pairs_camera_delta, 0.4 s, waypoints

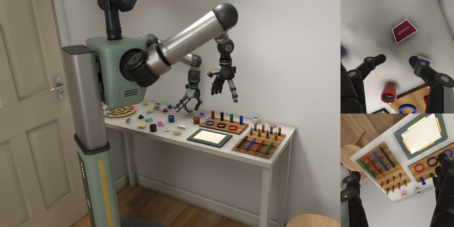R 267 -90 1569, 6 92 38, -48 -31 82, 126, tips 0 -75 145, 23 74 147, 0 74 147, -23 74 147. L 134 -29 2027, -4 87 49, 95 -12 30, 40, tips 0 30 145, 23 -101 131, 0 -28 147, -23 -102 129. Base. Camera 797, -6 -92 -38

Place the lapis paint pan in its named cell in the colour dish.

R: position x=+1 y=+0 z=-1 index index_x=+0 index_y=+0 index_z=+0 middle middle_x=+0 middle_y=+0 middle_z=+0 ring ring_x=+0 ring_y=+0 ring_z=+0 | L: position x=+64 y=+19 z=-10 rotation rx=+3.2 ry=+1.0 rz=+0.5 grip=-1 thumb thumb_x=+0 thumb_y=+0 thumb_z=+0 index index_x=+0 index_y=-2 index_z=-2 middle middle_x=+0 middle_y=+0 middle_z=+0 ring ring_x=+0 ring_y=+0 ring_z=+0 | base forward=+0 left=+0 turn_left=+0.0
